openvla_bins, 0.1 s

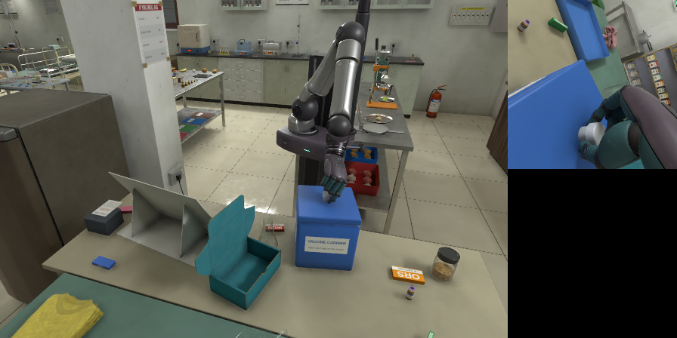R 244 91 1016, -34 86 37, 15 44 -88, 10, tips 15 30 124, 16 64 125, 7 45 63, -10 43 56, -22 42 51. Base. Camera 793, -1 -88 -47

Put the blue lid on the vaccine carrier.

128 131 130 128 128 128 0 129 127 128 128 128 128 128 128 128 128 128 128 128 128 128 128 128 128
